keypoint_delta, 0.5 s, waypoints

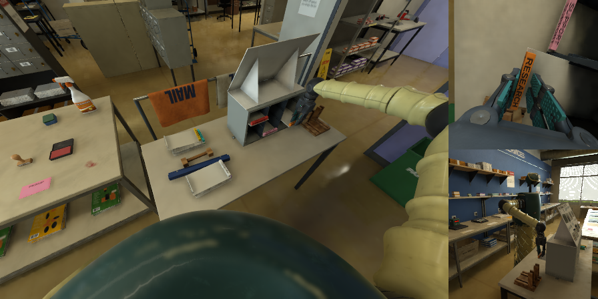R 453 634 737, -3 100 6, -48 -6 88, 24. Base. Head 8 51. Camera 766, 0 78 62, 100 0 0

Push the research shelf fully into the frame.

R510504485459494574462465567 B500500500 E501500
